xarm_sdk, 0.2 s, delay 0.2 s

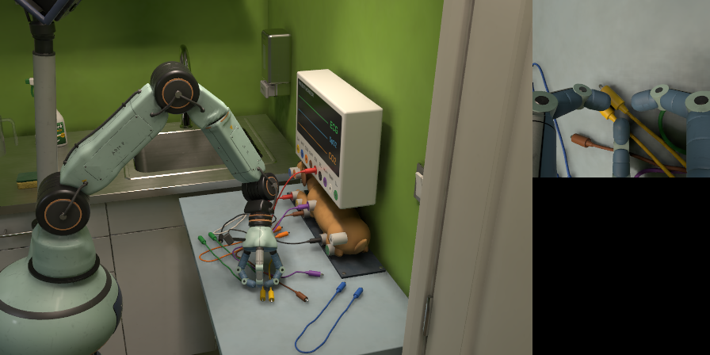R 413 -132 18, -16 -59 -79, 21 77 -61, 25, tips 0 -21 133, 17 10 133, -18 11 133. Camera 130 -1302 887, 23 88 -43, 97 -25 -1
arm.set_servo_cartesian([413.5, -131.6, 17.8, -142.4, -0.2, 164.7])
arm.set_gripper_position(151)
arm.move_thumb(0.0, -20.5, 133.0)
arm.move_index(17.4, 9.9, 132.6)
arm.move_middle(-18.4, 10.8, 133.0)

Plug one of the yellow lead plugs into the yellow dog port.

arm.set_servo_cartesian([417.9, -133.0, 10.5, -142.5, 0.0, 164.8])
arm.set_gripper_position(145)
arm.move_thumb(0.0, -21.0, 133.2)
arm.move_index(17.9, 10.3, 132.8)
arm.move_middle(-17.8, 10.3, 133.0)
